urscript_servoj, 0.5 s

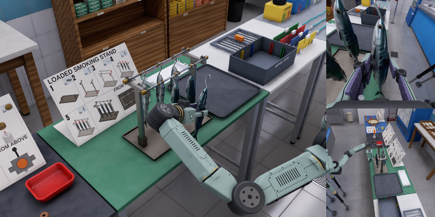R joints -61 78 62 84 43 98 -123, 704 25 167, -18 -87 -46, -98 14 11, 39. Torso joints 619. Base. Camera 315 933 947, 41 -68 -61, -87 -50 -2
servoj([-1.0713, 1.3672, 1.0785, 1.4711, 0.7451, 1.7077, -2.1422])
rq_move(173)
set_torso([0.619])
set_base([0.000, 0.000, 0.0000])

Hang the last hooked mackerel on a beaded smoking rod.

servoj([-1.0677, 1.2754, 1.0428, 1.0465, 0.5848, 1.8096, -2.0888])
rq_move(183)
